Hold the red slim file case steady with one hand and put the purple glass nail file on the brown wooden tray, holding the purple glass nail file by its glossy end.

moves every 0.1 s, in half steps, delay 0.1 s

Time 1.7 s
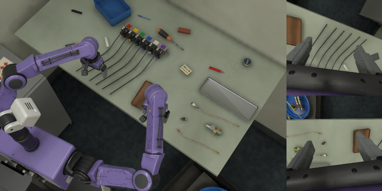C565 R507862393500600500411500545094e497843317 L435865452500600500411500545094e358816419

hold
B500500496
B500500484
B500500468
R501500496 B500500452
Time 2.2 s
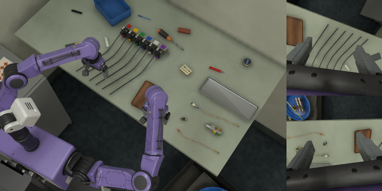C565 R508862389500600500412500547094e496843315 L438865451500600500412500547094e359816420

R502500492 L504500495 B500500439
L504500495 B500500430
B500500425
B500500425
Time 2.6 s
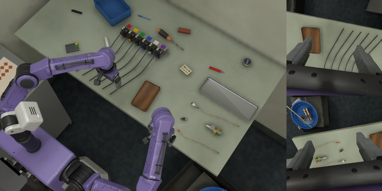C565 R514862363500600500422500562094e490843295 L456865436500600500421500562094e371816420

B500500428
B500500435
B500500445
R499500502 B500500459
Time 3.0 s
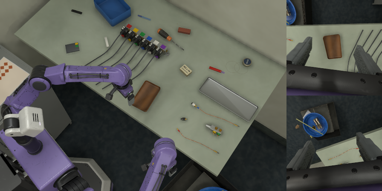C565 R515862334500600500435500576094e477843271 L472865417500600500435500576094e387816418

B500500475
L498500506 B501500490
R500498506 B506500499
L498500506 B514500503
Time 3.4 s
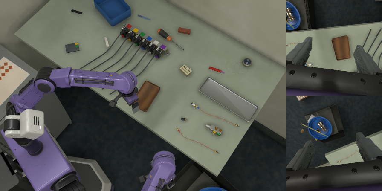C565 R514862324500600500441500580094e471843262 L477865410500600500440500580094e393816416

B523500503
B532500504
B541500504
R503502503 B548500505
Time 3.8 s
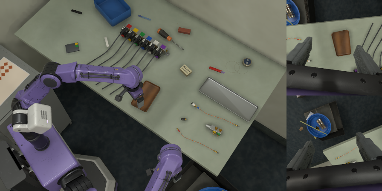C565 R522862332500600500440500580094e478843268 L484865418500600500440500580094e399816421

B555500505
B561500506
B566501506
B569501507
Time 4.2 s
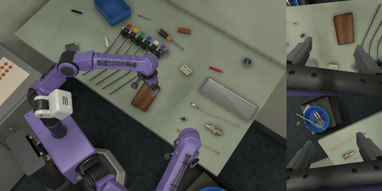C565 R541862348500600500439500579094e496843283 L502865433500600500439500579094e415816435

B572501506
B574500505
B575500506
B574501507
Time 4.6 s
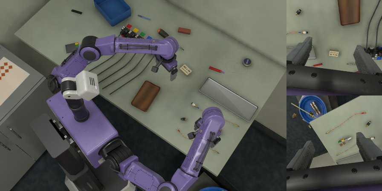C565 R565862370500600500437500578094e521843303 L524865454500600500437500578094e437816454

B572501508
B568501506
B564500504
B559500505
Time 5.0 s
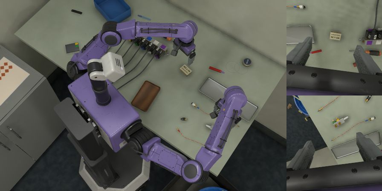C565 R588862392500600500436500576094e546843324 L545866475500600500435500576094e458816473

B553500505
B545500505
B537500503
B529500503
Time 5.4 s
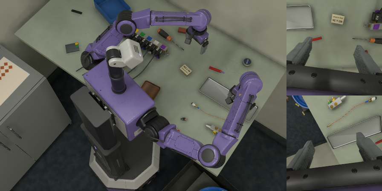C565 R604862407500600500435500576094e563843340 L560866490500600500435500576094e474816488

B521500502
B511500501
hold
hold
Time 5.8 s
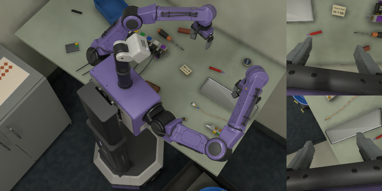C565 R610862413500600500434500575094e571843347 L566866496500600500434500575094e481816494

hold
hold
hold
R501504509502494501500 L504504501500502500500
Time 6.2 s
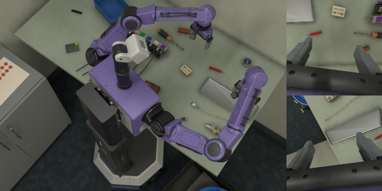C565 R609862412500600500434500575094e571843347 L565865495500600500434500575094e481816494

R501506515504488501496 L502504501501506498496
R503514530506476500500 L504510499501512496500
R505522544510466501496 L508516501499518496497
R507528557512456502500 L514524502500524494500
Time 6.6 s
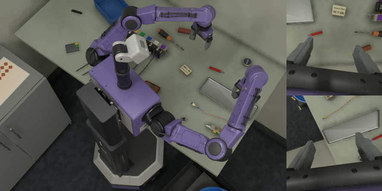C565 R609863415500600502429498570086e571843347 L565866495501600500437500578087e481816494

R507530561512452502497 L517530506500530494496
R507528563514452502500 L518532504501532492500
R505528563515452501497 L516532503501534492496
R505528563514452502500 L516530501501534490500
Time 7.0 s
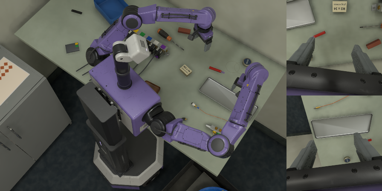C565 R611868425497600508413493549080e574843351 L568871495505600500450502587079e481817496

R505530561515452501496 L516530501502534492496
R507530563514450502500 L518532502502532492500
R507530561515450501497 L518532504501532492496
R507530563514450502500 L518532502501532492500
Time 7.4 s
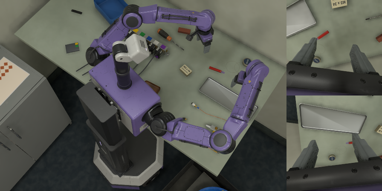C565 R611873434492599514403489523073e577844356 L571876496509600500468503595071e482818498

R505530563515452501497 L516530503501534492497
R503530562514452502500 L516530503501534492500
R505530561516452503497 L518530504501534490496
R505528561516452503500 L518532502501532492500
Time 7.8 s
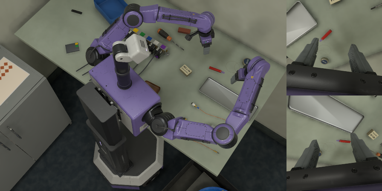C565 R612878444487597518401487495067e580844362 L574881496513599498486504599064e483820501

R505530561515452501497 L518532502501532492496
R505528561515452501500 L516530501501532492500
R503530560515452501496 L516530501501534490496
R503528560514452502500 L516530501501534490500
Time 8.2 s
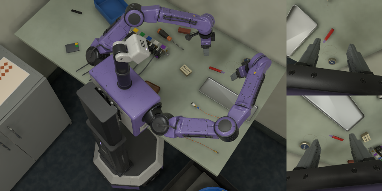C565 R613882454480596521406487468060e582844370 L577886496517598495505504600056e484822504

R504530558514452502497 L516532501501534492496e508524526
R506530559514452502500 L516532501502532492500e508526526
R506530559515452501497 L516534501502532492497e509528524
R504528558515452501500 L521542501501532492500
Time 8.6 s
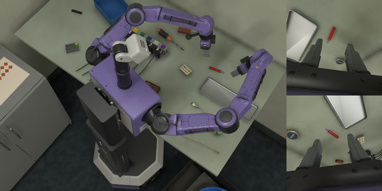C565 R614887464472594522419489443054e584845380 L579891497521598493523502597049e485826508

R504528558515452501497 L524554497501530492500
R504528558514452502500 L528570492500524494500
R504532558514452502497 L531580489501516496500
R502542559515452501500 L532582487
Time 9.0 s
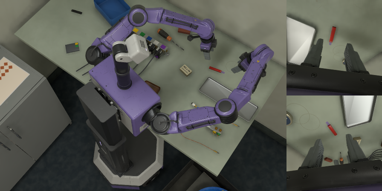C565 R615892473466592521437494422048e585847392 L583900496523597490539501592049e488831511

R493556559513454500500 L527576488
R481582551510466501500 L520558490
R469602538506480500500 L515538492
R467596525 L508520496
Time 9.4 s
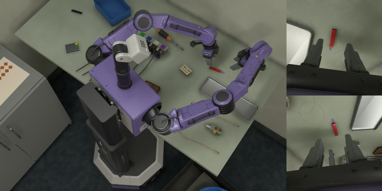C565 R614902482460590518457499410048e584852405 L587912494523597489541500591049e493839509

R472574514
R483542507
hold
R497508503500500500500
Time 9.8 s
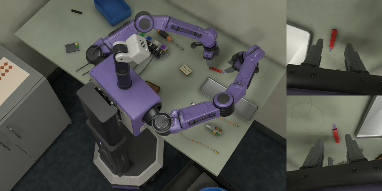C565 R609913484460590518459500409048e585858405 L588914494523597490541500591049e494840508

L500500500
R500500500
hold
R498502499500500500497 L501506498500500500495
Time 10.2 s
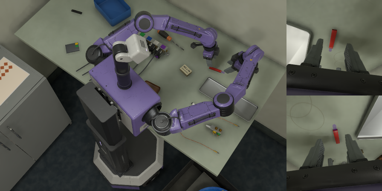C565 R609914485460590518459500409048e585859405 L588914494523597490541500591049e494840508

R497508501 L503516497
R493522502500500500495 L506534496501500498495
R489538503 L511556493
R484550503500500500495 L511564491500500500495
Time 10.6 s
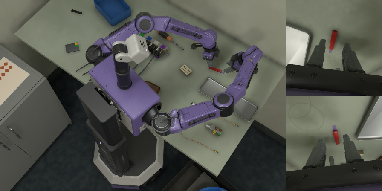C565 R609916485460590518459500409040e585859405 L589917493523597490541500591039e495841508

R482554503 L511560491
R482548503500500500494 L506544494498500499500
R487536502 L503534497
R491524501 L500522500
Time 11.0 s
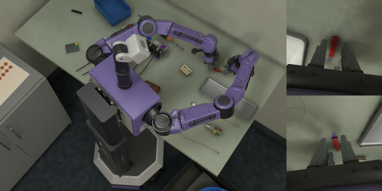C565 R606924485460590518459500409029e586862404 L591926492523597489541500591034e498847507

R493516502 L500512500
R497514501 L500504500501500498495
R497512501 L500502500
R497510501 L500500500500500500495
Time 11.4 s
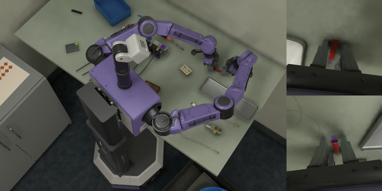C565 R605927486460590518459500409029e586864404 L591928492524596489541500591029e498848507

hold
L500500500500500500495
hold
L498500499502500501495
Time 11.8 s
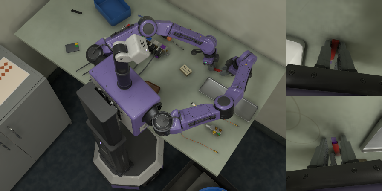C565 R605928486460590518459500409029e586865404 L591928492524596489541500591019e498848507

hold
L498500499500500500496
L500500500
L500500500500500500496
R498500499500500500495 L500500500500500500505
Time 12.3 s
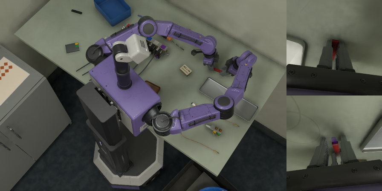C565 R605928486460590518459500409029e586865404 L591928492524597489541500591014e498848507

hold
R498500499500500500495
hold
R500498500500500500495
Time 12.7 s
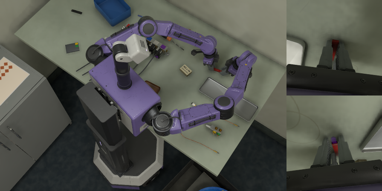C565 R605928486460590518459500409021e586864404 L591928492524597489541500591014e498848507

hold
R500498500500500500495
hold
R500500500500500500497
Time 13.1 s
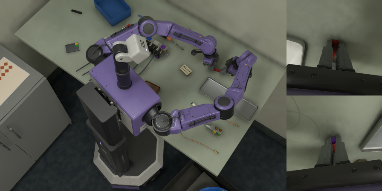C565 R605928486460590518459500409011e586864404 L591928492524597489541500591014e498848507

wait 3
R498500499500500500497
R498500499500500500505
R500500500
R508500496
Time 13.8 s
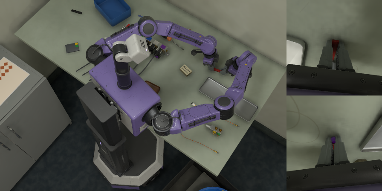C565 R605928486460590518459500409009e586864403 L591928492524597489541500591014e498848507

R515500492
R532500485
R547500478
R564500473
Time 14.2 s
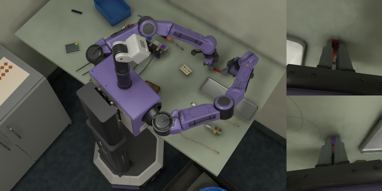C565 R608928484460590518459500409009e586865404 L591928492524597489541500591014e498848507

R571500469
R571500469
R565498469
R549490472
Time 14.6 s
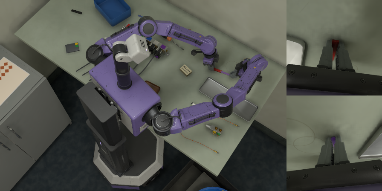C565 R619928479460590518459500409009e586866407 L591928492524597489541500591014e498848507

R528476471500498500500
R496456461500494500500
R463442446500486500500
R430446424500478500500
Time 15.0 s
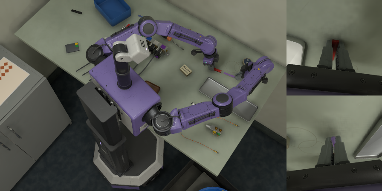C565 R623924474460590517461500408009e585866408 L591928492524597489541500591014e498848507

R408460409500470500500
R395474396499464502500
R390480392499462502500
R388482392499460502500
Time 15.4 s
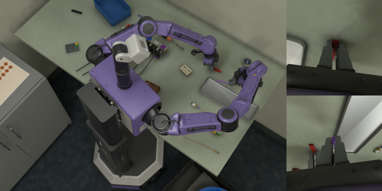C565 R609917460458590511476501403009e588858386 L591928492524597489541500591014e498848507

R388482394499460502500
R383484402499458502500
R375486413499456502500
R364488434497452501500
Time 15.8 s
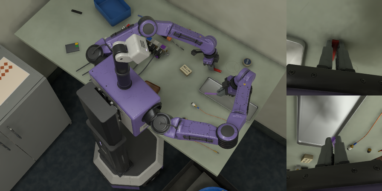C565 R591915443457590502497501400009e585856366 L591928492524597489541500591014e498848507

R357490455497450501500
R353494481497450501500
R352498502499450502500
R353502519499452502500
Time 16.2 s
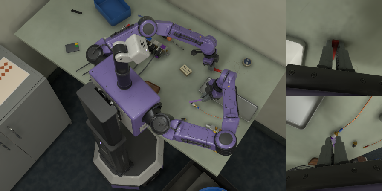C565 R569913436458590490524500403009e582856359 L591928492524597489541500591014e498848507

R356504528499452502500
R356504535499454502500e521480595
R357504537499454502500e519484614
R357504539501454503500
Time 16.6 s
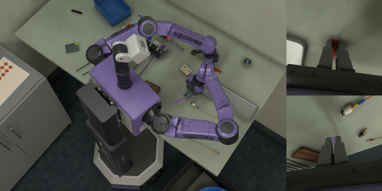C565 R546914441462590478549499413009e585852370 L591928492524597489541500591014e498848507

R355504539501454503500
R355504539501456503500
R355506539501458503500
R359516538501468503500
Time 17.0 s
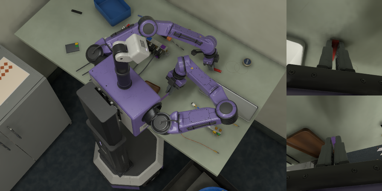C565 R524915447469590469569499428009e586850392 L591928492524597489541500591014e499848507

R365524538501478503500
R389526531
R417522523 L500500500
R451512513
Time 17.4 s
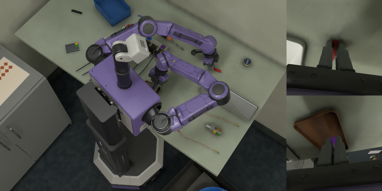C565 R504918453473590465578499437009e580851415 L590928492524597489541500591014e499848507

hold
R491502501
hold
hold
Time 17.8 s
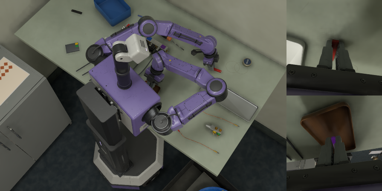C565 R500919454472590466578500437009e578852420 L591928492524597489541500591014e498848507

hold
R498512499
R497524497
R497534497500498500500
R497536497
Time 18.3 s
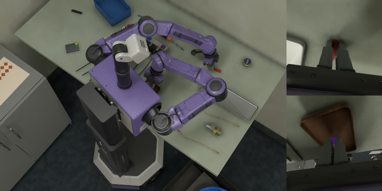C565 R499921454472590466578500437009e578853421 L591928492524597489541500591014e498848507

R497530497
R498524499
hold
hold
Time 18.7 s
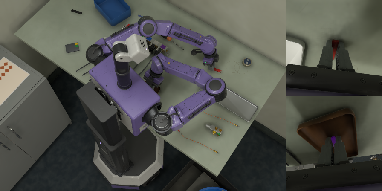C565 R499926453472590466578500438009e578855422 L591928492524597489541500591014e498848507

R500502500
hold
hold
R500500500500500500513
hold
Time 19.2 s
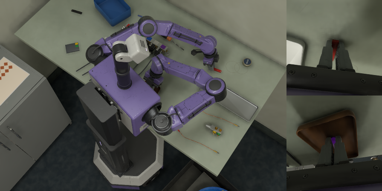C565 R499927453472590466578500438009e578856422 L591928492524597489541500591014e498848507

hold
hold
R500498500500500500510 L500500500500500500510
R500496500 L500500500500500500508
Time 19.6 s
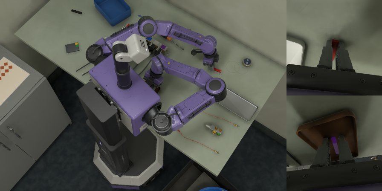C565 R499927454472590466578500438032e578856422 L591928492524597489541500591014e498848507

R500488500 L500500500500500500513
R500474500
R511452497500500500510 L500492500
R532430494 L500478500
